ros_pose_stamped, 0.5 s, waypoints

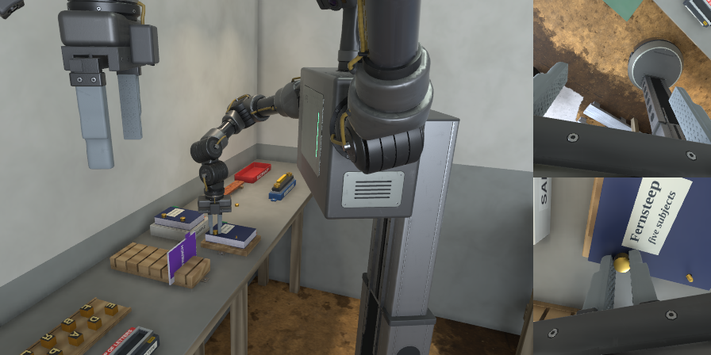R 371 -389 65, 0 0 -100, -100 -6 0, 17. L 426 444 574, 0 0 -100, 0 -100 0, 110. Base. Camera 307 857 668, -8 -95 -31, -100 8 2
right_pose: {position: {x: 0.3714, y: -0.3888, z: 0.0649}, orientation: {x: 0.729, y: -0.684, z: 0.000, w: 0.001}}
right_gripper: {position: 0.0166}
left_pose: {position: {x: 0.4260, y: 0.4439, z: 0.5735}, orientation: {x: -1.000, y: 0.000, z: 0.000, w: 0.000}}
left_gripper: {position: 0.1100}
base: {forward: 0.0000, left: 0.0000, turn_left: 0.000}

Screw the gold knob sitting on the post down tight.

right_pose: {position: {x: 0.3714, y: -0.3888, z: 0.0647}, orientation: {x: 0.244, y: -0.970, z: 0.000, w: 0.001}}
right_gripper: {position: 0.0080}
left_pose: {position: {x: 0.4262, y: 0.4439, z: 0.5733}, orientation: {x: -1.000, y: 0.000, z: 0.000, w: 0.000}}
